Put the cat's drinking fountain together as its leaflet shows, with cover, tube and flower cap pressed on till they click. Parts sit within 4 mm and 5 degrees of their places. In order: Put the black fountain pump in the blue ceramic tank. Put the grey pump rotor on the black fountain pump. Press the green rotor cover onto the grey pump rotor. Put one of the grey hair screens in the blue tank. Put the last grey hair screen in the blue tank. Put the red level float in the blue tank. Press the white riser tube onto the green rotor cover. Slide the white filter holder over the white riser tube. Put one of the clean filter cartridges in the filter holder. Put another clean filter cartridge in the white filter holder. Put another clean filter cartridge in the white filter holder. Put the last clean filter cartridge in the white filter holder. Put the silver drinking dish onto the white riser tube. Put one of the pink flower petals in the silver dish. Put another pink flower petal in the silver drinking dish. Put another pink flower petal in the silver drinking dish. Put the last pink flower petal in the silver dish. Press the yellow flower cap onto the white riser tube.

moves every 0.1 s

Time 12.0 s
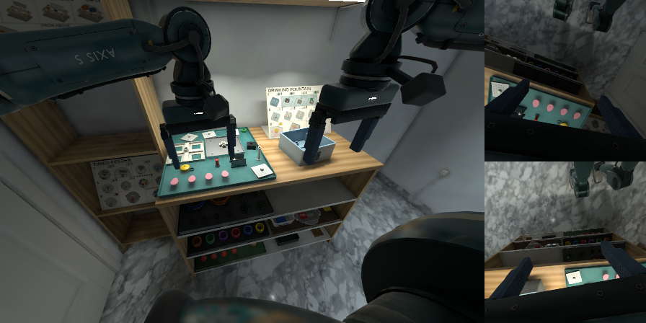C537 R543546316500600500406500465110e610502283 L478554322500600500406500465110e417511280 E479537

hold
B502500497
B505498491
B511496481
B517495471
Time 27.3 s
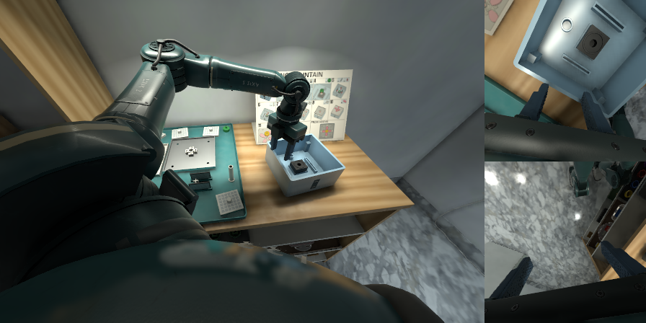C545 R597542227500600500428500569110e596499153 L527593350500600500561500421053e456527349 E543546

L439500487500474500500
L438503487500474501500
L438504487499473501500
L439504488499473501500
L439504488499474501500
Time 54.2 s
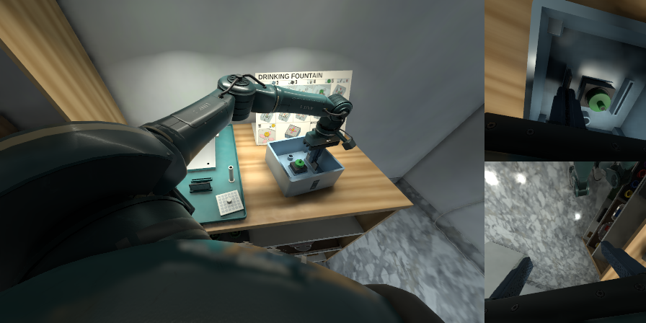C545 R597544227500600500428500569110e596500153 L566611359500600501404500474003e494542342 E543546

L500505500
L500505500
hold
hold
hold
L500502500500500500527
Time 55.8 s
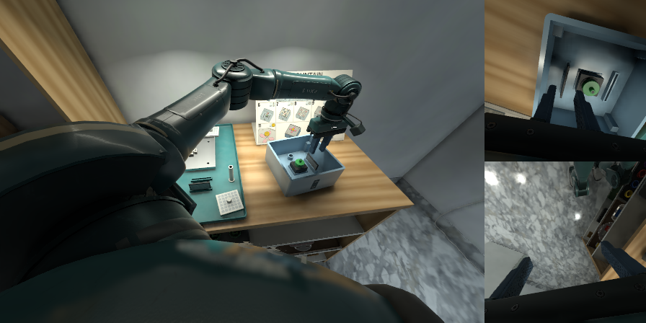C545 R597543227500600500428500569110e596499153 L565594358501600501404501472030e492534343 E543546

L463473491500486500500
L446491487499479500500
L439501484499476500500
L439505483499476501500e440495507
L439506484499476501500
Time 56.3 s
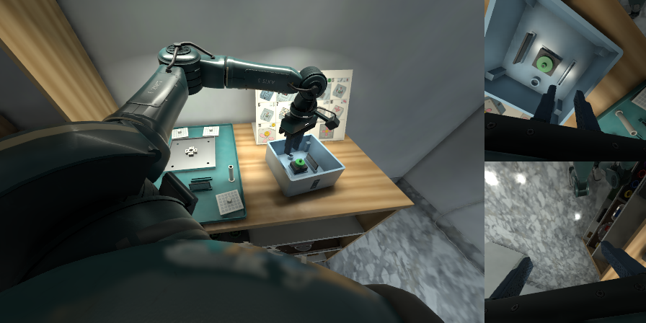C545 R597543227500600500428500569110e596498153 L537590351501600501421501438030e464528350 E543546

L440505484499476501500
L439505484499476501500
L439506483499476501500
L439506483500476500500
L439506484500477500500
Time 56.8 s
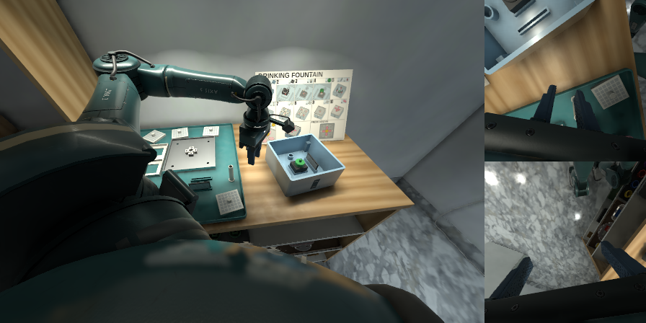C545 R597542227500600500428500569110e596498153 L505593343501600501455501411030e432531345 E543546

L439506484499477501500
L440506484499476501500
L440505484499476501500
L440507484499476501500
L442509484499477501500
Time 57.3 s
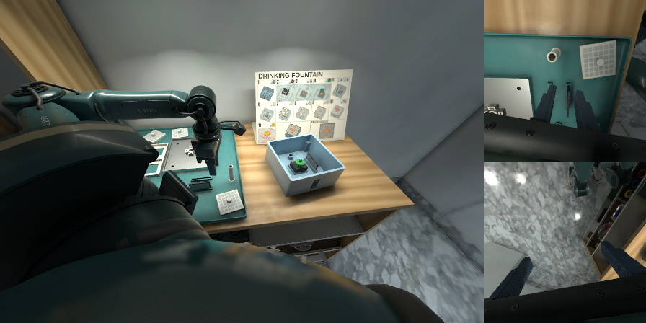C545 R597542227500600500428500569110e596498153 L473596335500600500496500400030e401539324 E543546

L453513487500482501500e462516446
L470517492500488501500e478510464
L485516496500494500500
L494509498
hold
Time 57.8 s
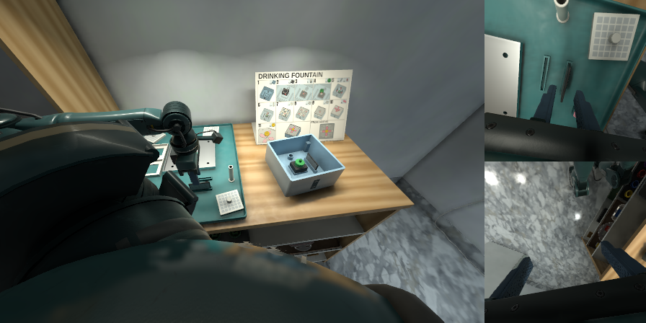C545 R597543227500600500428500569110e596499153 L462602331501600500512500401030e390544306 E543546

hold
hold
hold
L501509501500500501500
L502518501499499501500
L501521500
